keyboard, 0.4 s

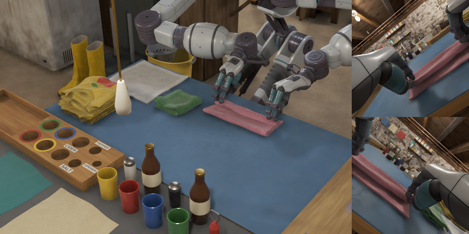R 141 971 1594, -38 82 -42, -40 -56 -73, 0, tips 21 56 150, 30 68 154, 6 65 152. L 314 968 1464, -37 83 -43, 62 56 55, 0, tips 21 -51 152, 29 -69 155, 6 -66 153. Base. Camera 1805, -2 55 84, 100 3 0

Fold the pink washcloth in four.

R> z6 thumb -1 -13 4 index 0 8 3 middle 0 4 2 L> z8 thumb -1 14 4 index 0 -8 2 middle 0 -6 2
